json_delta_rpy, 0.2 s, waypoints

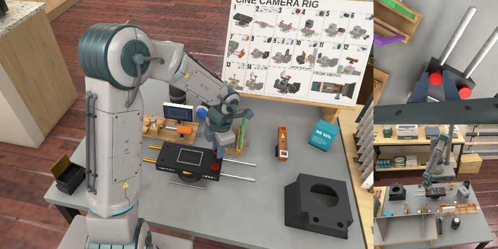R 451 -151 112, 1 0 -100, -83 -56 -1, 23. Base. Camera -112 -196 795, 68 18 -71, 23 -97 -2

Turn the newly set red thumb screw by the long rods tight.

{"arm": {"position": {"x": -0.7, "y": 0.5, "z": -1.0}, "rotation": {"roll": 0.6, "pitch": 0.4, "yaw": -31.5}, "grip": 0.00}}
